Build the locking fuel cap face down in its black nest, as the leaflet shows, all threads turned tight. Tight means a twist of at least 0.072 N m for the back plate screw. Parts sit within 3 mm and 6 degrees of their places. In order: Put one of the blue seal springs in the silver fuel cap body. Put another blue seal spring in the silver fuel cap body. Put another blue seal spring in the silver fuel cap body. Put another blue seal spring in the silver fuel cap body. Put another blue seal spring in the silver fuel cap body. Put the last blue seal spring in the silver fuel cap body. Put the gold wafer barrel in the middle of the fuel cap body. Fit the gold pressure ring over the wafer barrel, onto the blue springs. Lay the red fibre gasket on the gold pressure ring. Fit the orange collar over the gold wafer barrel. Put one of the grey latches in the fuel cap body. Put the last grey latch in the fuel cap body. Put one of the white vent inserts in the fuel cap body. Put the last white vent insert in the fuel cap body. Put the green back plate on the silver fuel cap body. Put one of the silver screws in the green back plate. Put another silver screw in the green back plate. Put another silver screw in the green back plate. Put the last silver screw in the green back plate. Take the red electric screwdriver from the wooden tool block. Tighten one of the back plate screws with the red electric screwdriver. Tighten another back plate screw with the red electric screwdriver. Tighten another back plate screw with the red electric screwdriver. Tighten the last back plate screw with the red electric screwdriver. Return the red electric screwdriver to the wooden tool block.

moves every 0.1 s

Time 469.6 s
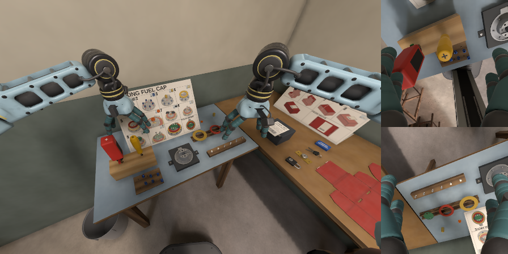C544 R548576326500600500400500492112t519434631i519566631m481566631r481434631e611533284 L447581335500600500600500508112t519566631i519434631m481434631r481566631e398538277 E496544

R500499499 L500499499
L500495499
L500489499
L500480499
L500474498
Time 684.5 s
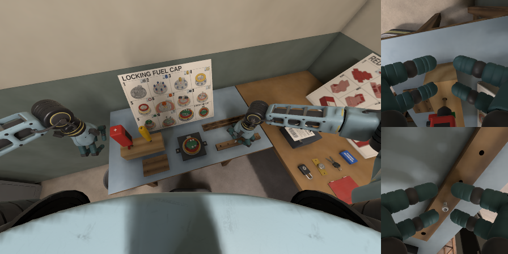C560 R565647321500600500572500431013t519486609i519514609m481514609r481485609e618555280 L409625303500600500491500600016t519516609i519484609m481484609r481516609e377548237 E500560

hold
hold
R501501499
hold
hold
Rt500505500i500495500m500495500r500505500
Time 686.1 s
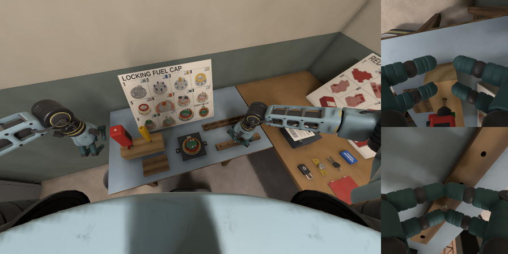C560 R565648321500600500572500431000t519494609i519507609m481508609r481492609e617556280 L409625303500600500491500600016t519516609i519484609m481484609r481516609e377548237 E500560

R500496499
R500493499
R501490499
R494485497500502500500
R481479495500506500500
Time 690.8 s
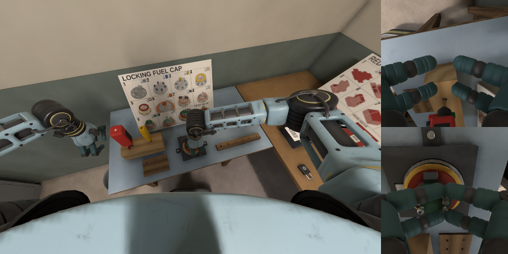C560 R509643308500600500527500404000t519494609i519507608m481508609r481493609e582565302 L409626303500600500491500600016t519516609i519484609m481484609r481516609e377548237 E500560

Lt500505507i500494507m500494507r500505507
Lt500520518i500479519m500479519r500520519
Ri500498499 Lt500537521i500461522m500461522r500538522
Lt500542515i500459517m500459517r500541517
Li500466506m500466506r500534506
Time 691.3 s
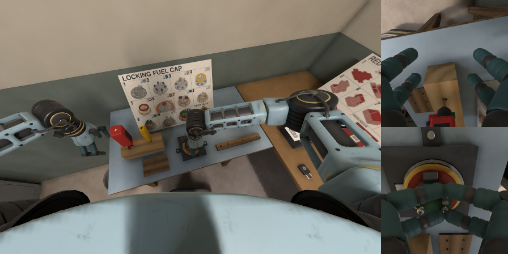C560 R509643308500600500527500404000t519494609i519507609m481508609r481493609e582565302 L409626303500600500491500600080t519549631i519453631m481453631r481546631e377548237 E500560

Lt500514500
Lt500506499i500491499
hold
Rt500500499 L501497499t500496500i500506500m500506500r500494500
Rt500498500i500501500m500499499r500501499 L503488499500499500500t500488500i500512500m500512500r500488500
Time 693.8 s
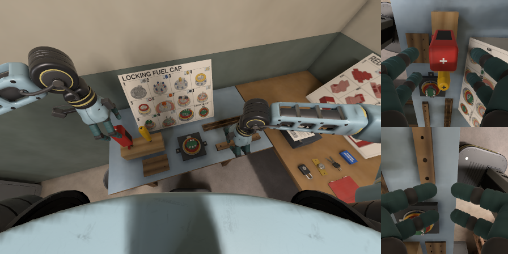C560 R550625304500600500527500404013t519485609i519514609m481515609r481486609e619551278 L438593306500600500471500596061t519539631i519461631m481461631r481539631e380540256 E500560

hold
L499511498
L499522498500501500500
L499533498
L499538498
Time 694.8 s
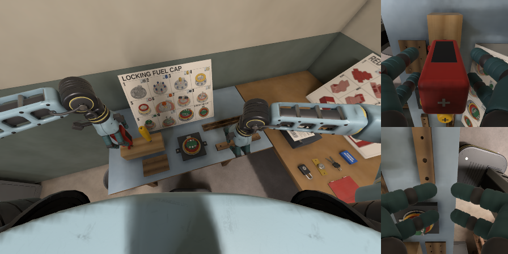C560 R550625304500600500527500404013t519485609i519514609m481515609r481486609e619551278 L437610306500600500472500596061t519539631i519461631m481461631r481539631e380544257 E500560

hold
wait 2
Lt500495500i500505500m500505500r500495500
hold
Lt500495500i500505500m500505500
Lt500495500i500505500m500505500r500495500
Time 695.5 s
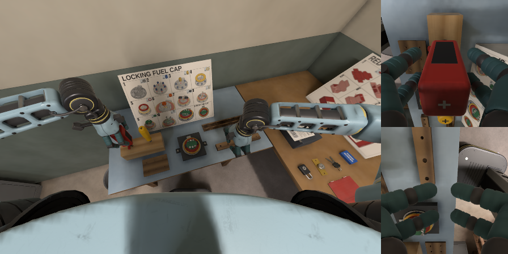C560 R550625304500600500527500404013t519485609i519514609m481515609r481486609e619551279 L437610306500600500473500596053t519535631i519465631m481465631r481535631e380544257 E500560

Lt500495500i500505500m500505500r500495500
Lt500495500i500505500m500505500r500495500
Lt500495500i500505500m500505500r500495500
Lt500495500i500505500m500505500r500495500
Lt500495500i500505500m500505500r500495500
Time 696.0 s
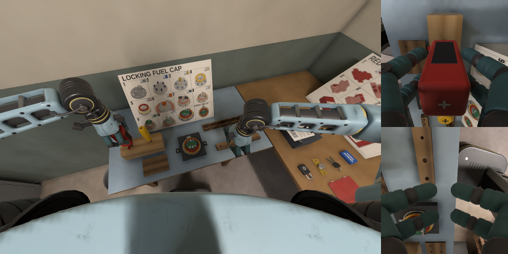C560 R550625304500600500527500404013t519485609i519514609m481515609r481486609e619551279 L437610306500600500473500596040t519528631i519471631m481471631r481529631e380544257 E500560

Lt500501500i500505500m500505500r500495500
Lt500496499i500507499m500507499r500493499
Lt500486496i500520494m500520494r500479494
Lt500477492i500532487m500532487r500467486
Lt500476491i500535484m500535484r500464484
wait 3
Lt500484495i500526490m500527490r500474490
Lt500485496i500525491m500525491r500475491
hold
L501496499r500475491
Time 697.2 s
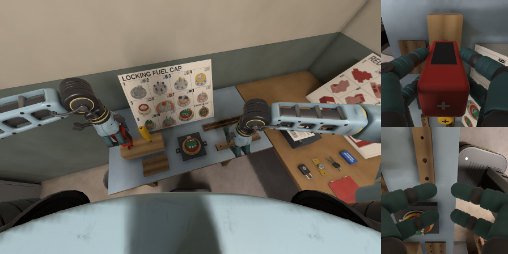C560 R550625304500600500527500404013t519485609i519514609m481515609r481486609e619551278 L437610306500600500473500596035t519525630i519474631m481474631r481526631e380544257 E500560

L501492499
L501481499
L500468499
L500456499t499484495i500526490m500527490r500473490
L500448499t499481494i500530488m500530488r500470488
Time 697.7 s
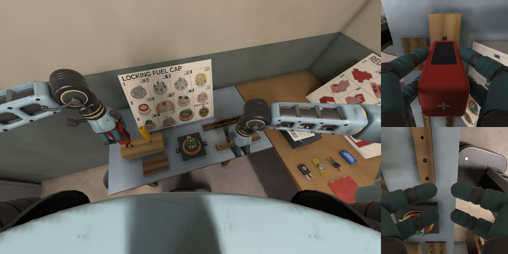C560 R550625303500600500527500404013t519485609i519514609m481515609r481486609e619551278 L437603306500600500472500596035t519525630i519474631m481474631r481526631e379543256 E500560

L508450497t499479492i500533485m500533485r500467485
L522460492t500478492i500534484m500535484r500466484
L538470488e512480529
L551477485
L560482484
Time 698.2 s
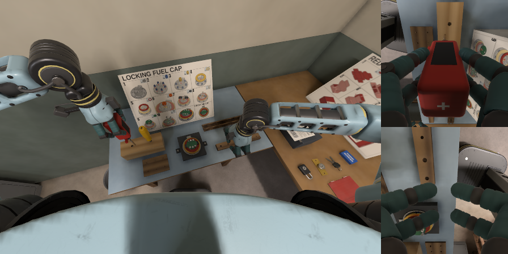C560 R550625304500600500527500404013t519485609i519514609m481515609r481486609e620551279 L446588303500600501473499596034t519525630i519474631m481474631r481526631e382537262 E500560

L565486485
L567491488
L568495493
L568498499
L568499507e557483550
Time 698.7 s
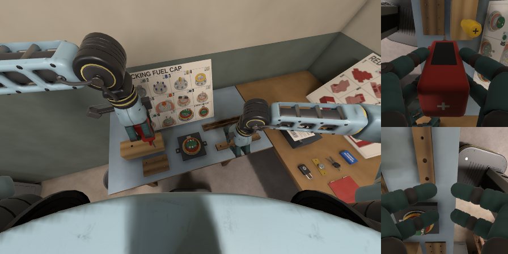C560 R550625303500600500527500404013t519485609i519514609m481515609r481486609e619551278 L470584300499600500472499596034t519525630i519474631m481474631r481526631e397528283 E500560

L567501514
L565505520
L562512524
L559518527500500499500
L553523528
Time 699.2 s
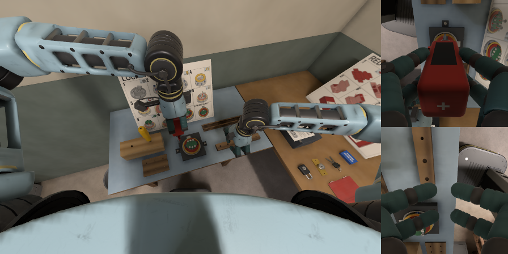C560 R549625303500600500527500404013t519485609i519514609m481515609r481486609e619551278 L494588308499600499472500596034t519525630i519474631m481474631r481526631e419526299 E500560

L546525526
L534523521
L521519513
L510514506
hold
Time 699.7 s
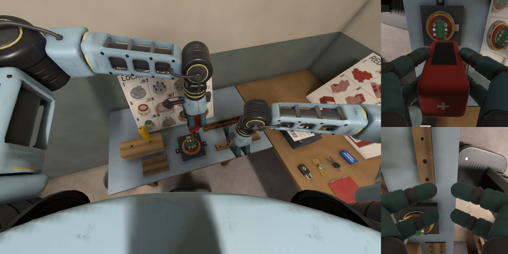C560 R549625303500600500527500404013t519485609i519514609m481515609r481486609e619551278 L507596315499600499473500596034t519525630i519474631m481474631r481526631e433530304 E500560

L500503499
hold
hold
hold
L497499499500500498500
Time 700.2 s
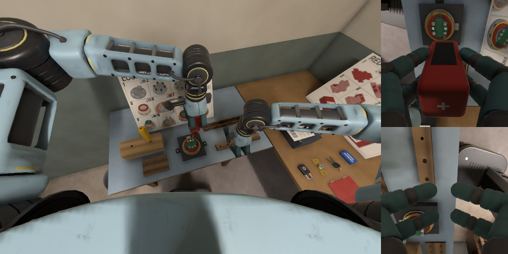C560 R549625303500600500527500404013t519485609i519514609m481515609r481486609e619551278 L508597316500600500473500596034t519525630i519474631m481474631r481526631e433531304 E500560

L496500500
L495502500499500497500
L497505500
L498506499
L499507499500500500500
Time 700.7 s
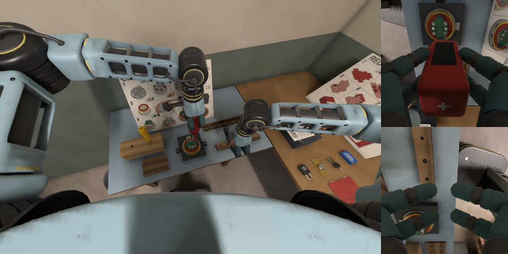C560 R550625303500600500527500404013t519485609i519514609m481515609r481486609e619551278 L507599316502600499473502596034t519525630i519474631m481474631r481526631e431532304 E500560

L499506498
hold
L499505498
hold
Lt499480493i501534484m501535483r501466484
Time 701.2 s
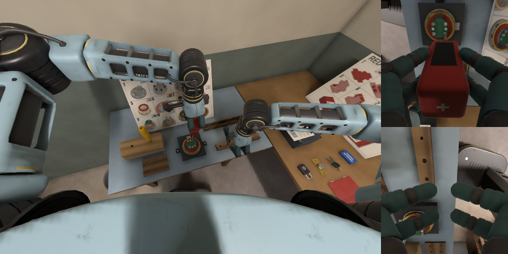C560 R550625304500600500527500404013t519485609i519514609m481515609r481486609e619551279 L507600316502600499473501596034t519524630i519474631m481474631r481526631e431533304 E500560

hold
L499505499
hold
L499505499i501534485m501534484r501466484
hold
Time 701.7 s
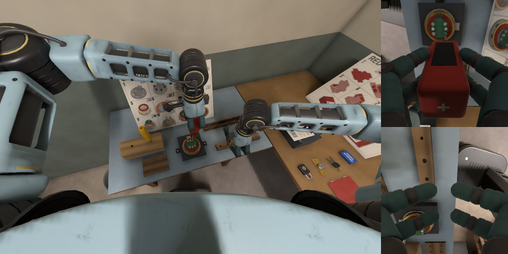C560 R550625304500600500527500404013t519485609i519514609m481515609r481486609e619551279 L507600316502600499473501596034t519525630i519475631m481474631r481526631e431533304 E500560

L498506499
hold
hold
L499506499
hold
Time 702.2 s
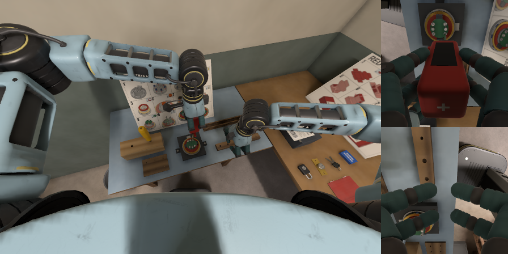C560 R550625304500600500527500404013t519485609i519514609m481515609r481486609e619551279 L507600316502600499473501596034t519525630i519475631m481474631r481526631e431533304 E500560

hold
hold
hold
hold
hold
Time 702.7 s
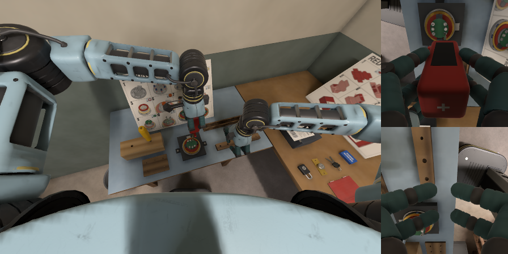C560 R549625304500600500527500404013t519485609i519514609m481515609r481486609e619551279 L507600316502600499473501596034t519525630i519475631m481474631r481526631e431533304 E500560

Li501534485m501535484r501466485
Li501534485m501535484r501466485
Li501534485m501535484r501466484
hold
hold
